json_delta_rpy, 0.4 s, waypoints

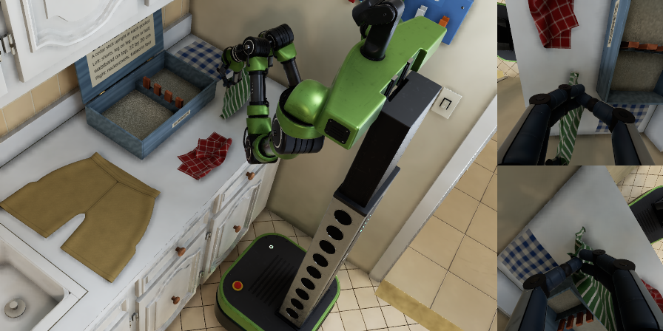R 498 -289 209, 9 -12 -99, -86 50 -13, 0, tips 0 -6 142, 12 7 144, -12 7 144. L 529 -102 212, 10 1 -99, 99 3 10, 0, tips 0 3 141, 12 -2 143, -12 -5 144. Base. Camera -259 1169 1539, 28 -58 -77, -79 -59 15

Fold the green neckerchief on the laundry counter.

{"right": {"position": {"x": 1.8, "y": -0.2, "z": 2.0}, "rotation": {"roll": 0.0, "pitch": -0.1, "yaw": 0.0}, "thumb": {"thumb_x": 0.0, "thumb_y": 13.8, "thumb_z": -7.2}, "index": {"index_x": 0.0, "index_y": -12.0, "index_z": -5.5}, "middle": {"middle_x": 0.0, "middle_y": -12.3, "middle_z": -5.6}}, "left": {"position": {"x": 1.0, "y": 0.2, "z": 1.8}, "thumb": {"thumb_x": 0.0, "thumb_y": -12.0, "thumb_z": -6.7}, "index": {"index_x": 0.0, "index_y": 8.9, "index_z": -5.2}, "middle": {"middle_x": 0.0, "middle_y": 11.4, "middle_z": -5.7}}}
